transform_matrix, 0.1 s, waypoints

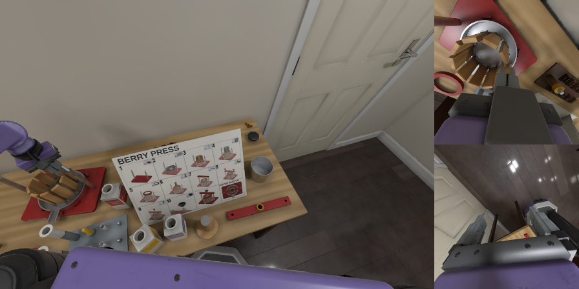R 450 -670 353, 0 0 -100, -100 6 0, 94. L 366 622 134, 0 0 -100, 76 -65 0, 8. Base. Head 6 54. Camera 123 7 722, 58 6 -81, 10 -100 0
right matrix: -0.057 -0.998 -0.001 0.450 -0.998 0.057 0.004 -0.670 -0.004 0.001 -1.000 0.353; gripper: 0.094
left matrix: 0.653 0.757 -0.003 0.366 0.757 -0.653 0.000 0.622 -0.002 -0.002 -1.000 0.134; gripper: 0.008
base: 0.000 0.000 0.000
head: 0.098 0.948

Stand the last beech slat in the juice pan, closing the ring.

right matrix: -0.057 -0.998 -0.001 0.450 -0.998 0.057 0.004 -0.669 -0.004 0.001 -1.000 0.354
left matrix: 0.653 0.757 -0.003 0.366 0.757 -0.653 0.000 0.622 -0.002 -0.002 -1.000 0.128; gripper: 0.000
base: 0.000 0.000 -0.001
head: 0.093 0.944
